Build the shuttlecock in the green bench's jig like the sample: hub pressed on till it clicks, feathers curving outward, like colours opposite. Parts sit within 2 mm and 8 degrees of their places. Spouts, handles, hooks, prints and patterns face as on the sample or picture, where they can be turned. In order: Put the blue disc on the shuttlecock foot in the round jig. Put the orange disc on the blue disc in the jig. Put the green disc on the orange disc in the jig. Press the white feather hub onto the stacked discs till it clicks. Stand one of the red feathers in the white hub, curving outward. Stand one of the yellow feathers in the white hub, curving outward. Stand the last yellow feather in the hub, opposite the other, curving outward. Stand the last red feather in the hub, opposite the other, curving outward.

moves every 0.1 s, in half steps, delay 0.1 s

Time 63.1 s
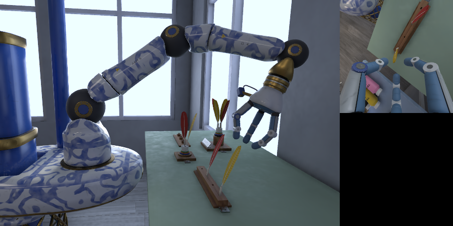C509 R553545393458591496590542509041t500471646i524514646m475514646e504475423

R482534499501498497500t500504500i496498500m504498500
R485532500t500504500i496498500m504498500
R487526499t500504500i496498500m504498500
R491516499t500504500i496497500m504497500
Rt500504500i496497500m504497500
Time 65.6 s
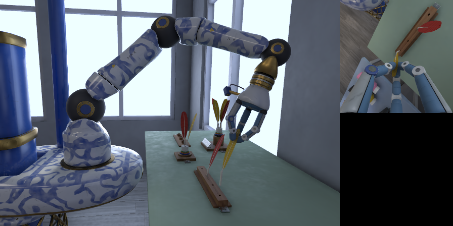C509 R546543399463592487587540530000t500491646i506503646m495503646e491464431

R467488571500428500500
R465492571502428499500
R465494571502428499500
R465494571502428499500
R465494570502428499500
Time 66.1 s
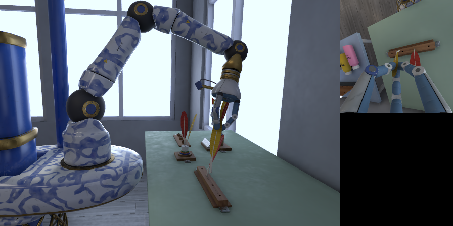C509 R537540418480592467548538579000t500491646i506503646m495504646e471452435

R464494568502428499500
R465494570502430499500
R465494570501430502500
R466494567501428502500
R466494567503428501500
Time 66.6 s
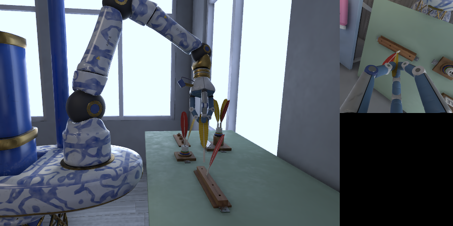C509 R528539435503593463493537593000t500491646i506503646m495504646e458446431

R466494567503428501500
R466496567503428501500
R466496567503430501500
R466496567501430502500
R466496567501428502500
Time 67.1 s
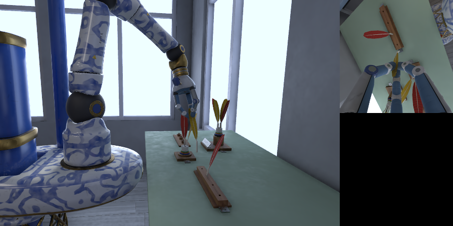C509 R519538454525593474435536567000t500491646i506503646m495504646e447443424

R466496567501428502500
R467498564502430504500
R470502561502432504500
R472508556503438501500
R479514542503454501500
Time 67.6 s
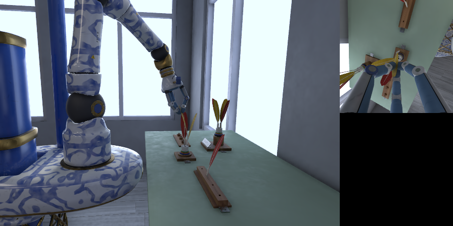C509 R510537473534594495407534511000t500491646i506503646m495504646e442442419

R489518524501472502500
R496514511501488502500
hold
hold
R500500500500500500500
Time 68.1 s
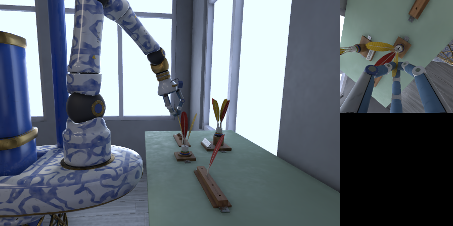C509 R507541480533594504406533489000t500491646i506503646m495504646e442442420

R500500500
R499502498499502498500
R498506496499504498500
R499506498
R500506500
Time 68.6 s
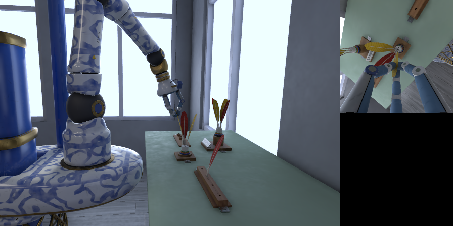C509 R507542479534594503406534490000t500491646i506503646m495504646e442442420

R500508500
R500510500
R500512500
R499514498
R502516499t500514492
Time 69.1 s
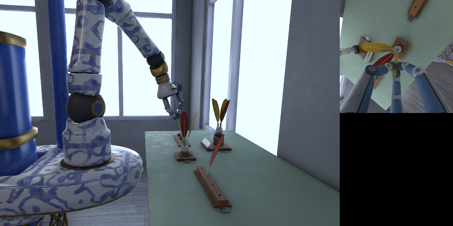C509 R507544479534594503406534490000t500491646i506503646m495503646e443442422

R502518499
R500518500498500501500
R500514500
hold
hold
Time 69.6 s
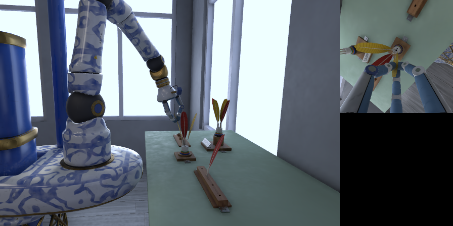C509 R506547479534594503406534490000t500491646i506503646m495503646e444443424

R502502499
R502498499
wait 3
Rt500507496i490494494m509494494
Rt500501500i499500500m501500500
Rt500499500i501500500m499500500
Rt500499500i501501500m499501500
Rt500498499i502501499m498501499
Rt500498499i502501499
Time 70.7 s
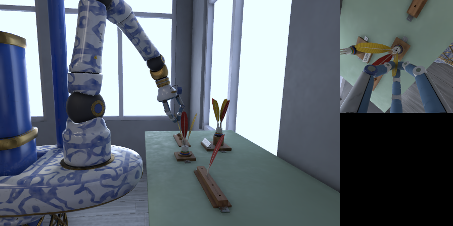C509 R507547479534594503406534490003t500489646i507505647m493505647e444443423

Rt500491500i508504500m491505500
Rt500486501i513507501m487507501
Rt500485501i515508501m484508501
Rt500491500
Rt500496500
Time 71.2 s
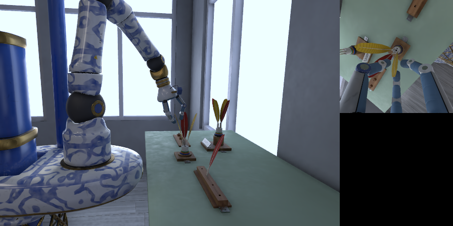C509 R507547479534594503406534490030t500475647i519511647m481511647e444443423

Ri503502500
Rm499501500
hold
R496490500
R488472498
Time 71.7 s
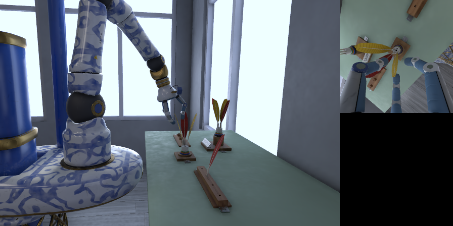C509 R507547479534594503406534490042t500471647i525515647m475514647e444443423

R485454496500504500500
R488446492500512500500
R498450486499528498500
R511458476499548498500
R525470467499562498500
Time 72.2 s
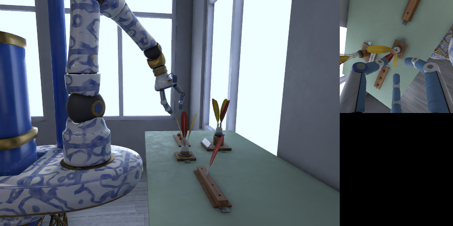C509 R505533475534594496407535510042t500471647i525515647m475515647e440442417

R533480464499570498500
R536488463499572498500
R537494460499572498500
R539498459499572498500
R539502459497572499500
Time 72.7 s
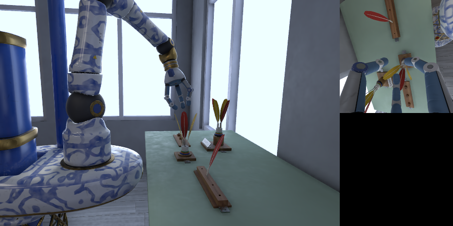C509 R515530464525593474434536566042t500471647i525515647m475515647e446443425

R541506459497572499500e535512546
R541506459497572499500
R541506459497572499500
R544510455499572498500
R544512455499570498500
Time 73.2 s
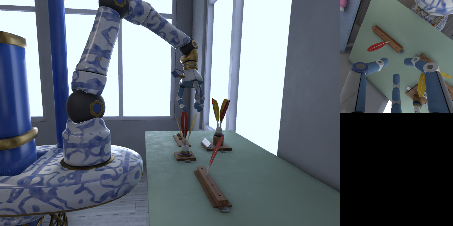C509 R526532452502593463493538592042t500471647i525515647m475515647e458447436

R541510454498570501500
R541510454498572501500
R543512453497572499500
R543512453497570499500
R541514454498570501500e564538512
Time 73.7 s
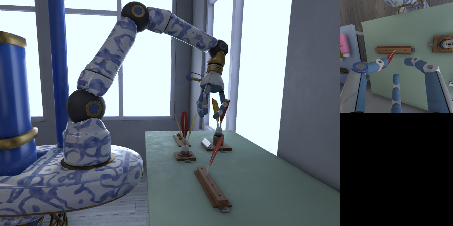C509 R536535441479592466548539579042t500471647i525515647m475515647e471454441

R540514452500572500500e564540503
R540514452500572500500
R539516453498568501500
R536518456498564501500
R525522463500552500500
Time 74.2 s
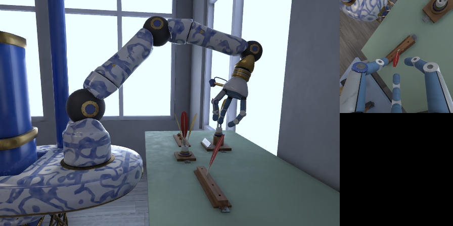C509 R547540428461591488587541526042t500471647i525515647m475515647e492467439

R511524476500534500500
R501520487500518500500
hold
hold
hold
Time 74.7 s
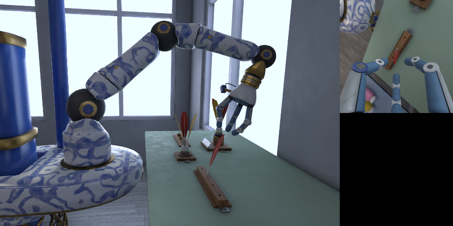C509 R549544425459591495590541510042t500471647i525515647m475515647e495470437

hold
R495512498t500505500i496497500m505497500
R488528497
R484536498t500505500i495497500m505497500
R484538498t500505500i495497500m505497500
R486534497t500505500i495498500m505497500
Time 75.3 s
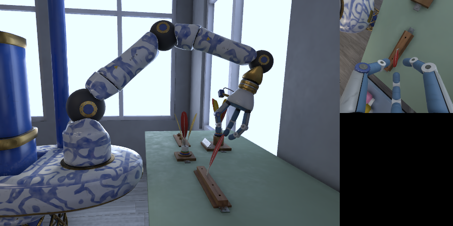C509 R546550424459591495590541511031t500476647i521512647m480512647e494469438

R488526498t500505500i495497500m505497500
R494514501t500505500i495497500m505497500
Rt500505500i495497500m505497500
Rt500505500i495497500m505497500
Rt500505500i495497500m505497500
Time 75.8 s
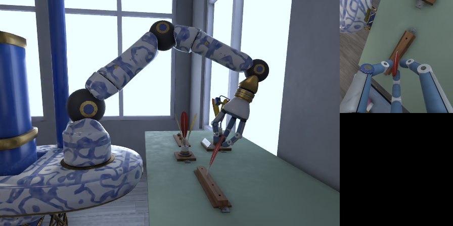C509 R544555424459591495590541511015t500484647i514508647m487508647e494469438

Rt500505500i495497500m505497500
Rt500505500i495497500m505497500
Rt500505500i495497500m506497500
Rt500501499i496498499m502499499
Rt500506496i492495494m508495494
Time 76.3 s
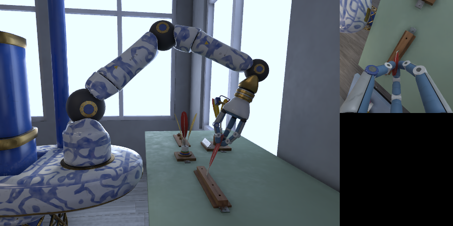C509 R544555424459591495590541511003t500490648i508505648m493505648e494469438

Rt500512493i485491489m515490489
Rt500516491i482489486m519488486
Ri483490488m518489487
hold
Rm517489488
R500498500
R502482499
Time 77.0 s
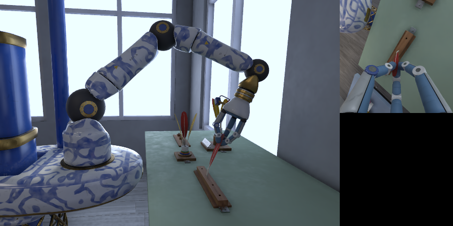C509 R544555424459591495590541511000t500491646i506504646m495504646e494469438

R502464499500502500500
R500450504500506500500
R497446512500512500500i484489489m516488488e486486502
R487456530501530497500e476482506
R475470548501548497500
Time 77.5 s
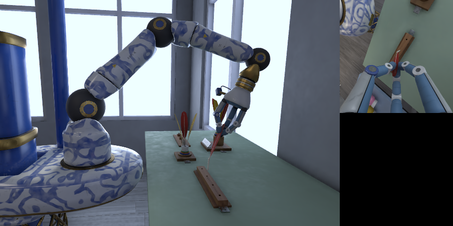C509 R544545425459591496591541506000t500491646i506504646m494504646e492466437

R463480557501560497500
R460486565501568497500
R459490567499570498500
R459492567499570498500
R459490567498570496500
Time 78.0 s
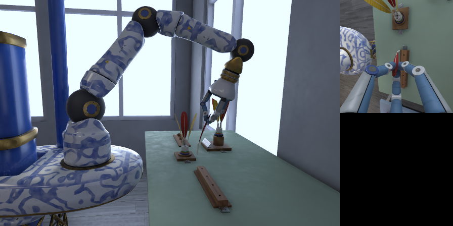C509 R535539442467593518581538456000t500491646i506504646m494504646e478457439

R458490566498570496500e423462494
R457492566499568498500
R458494566497568499500i485488489m516487488
R461496562497564499500
R466502554498554501500
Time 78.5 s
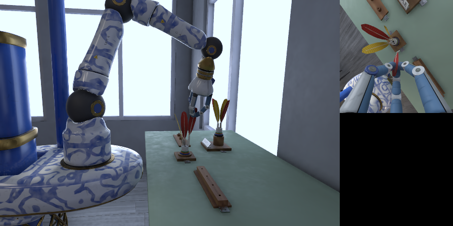C509 R524537461487594532537535414000t500491646i506503646m494503646e457447435

R478514535498536501500
R489520520500520500500
R495514509500510500500
hold
hold
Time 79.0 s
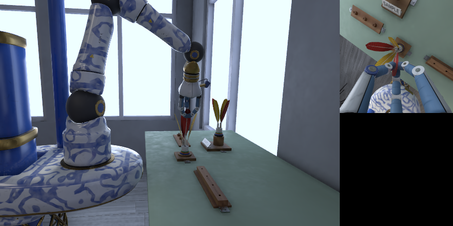C509 R519540470497594533509534406000t500491646i506503646m494503646e450444430

hold
R502502499
R504506500
hold
R500504500
R500506500i486488489m515487488
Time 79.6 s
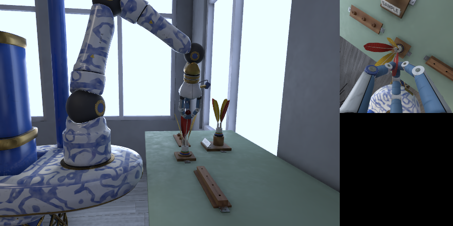C509 R519541470497594533509533406000t500491646i506503646m494503646e451445431

R500510500
R500514500
R500514500
R500516500
R500518500
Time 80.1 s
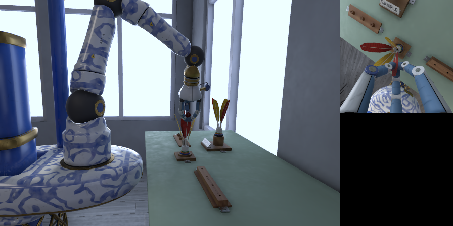C509 R519544469497594533509534406000t500491646i506503646m494503646e452445433

R500516500
R498514501
hold
hold
R501502502t500516491m514487488
